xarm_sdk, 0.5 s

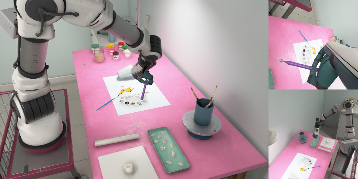R 711 -50 1005, 47 11 -88, -49 86 -15, 0, tips 19 36 106, 19 55 108, 7 45 63, -10 43 56. Camera 430 -850 1518, 23 81 -54, 96 -28 -1
arm.set_servo_cartesian([711.4, -50.3, 1005.4, -170.0, 26.9, -145.4])
arm.set_gripper_position(0)
arm.move_thumb(18.6, 35.9, 105.9)
arm.move_index(19.1, 55.1, 107.7)
arm.move_middle(6.8, 45.3, 63.0)
arm.move_ring(-10.1, 42.9, 55.8)

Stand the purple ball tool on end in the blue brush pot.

arm.set_servo_cartesian([820.3, -95.4, 1066.9, -171.8, 53.8, -155.4])
arm.move_thumb(19.6, 43.6, 102.7)
arm.move_index(20.2, 47.1, 103.1)
arm.move_middle(6.8, 45.3, 62.9)
arm.move_ring(-10.1, 42.5, 55.7)
